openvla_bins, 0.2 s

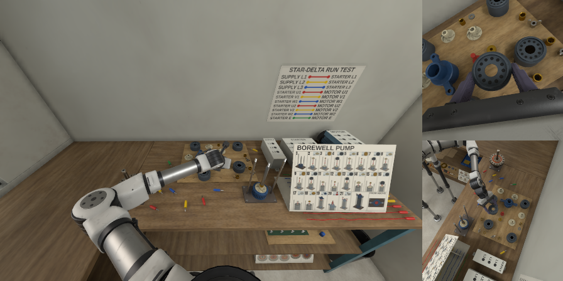R 57 119 758, 21 20 96, 94 21 -25, 69. Base. Camera 625, 0 -80 -59

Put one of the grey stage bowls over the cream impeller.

137 103 101 128 122 123 129 128 128 128
